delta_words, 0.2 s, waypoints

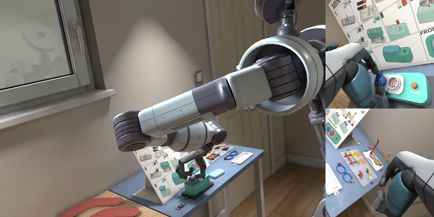R 442 515 1720, 0 100 0, -97 0 26, 2, tips 24 42 133, 27 75 135, 9 54 93. L 40 667 1263, -6 99 -9, 99 4 -16, 19, tips 24 -30 133, 25 -86 136, 9 -54 92. Base. Camera 740, -3 24 97, 99 14 0

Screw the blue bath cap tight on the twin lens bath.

R right 0 open 1t500500500i500500500m500500500 L right 2 down 4 away 1 tipaway 3 ccw 2 tipright 1 open 1t500501500i500500500m500500501 B500500500
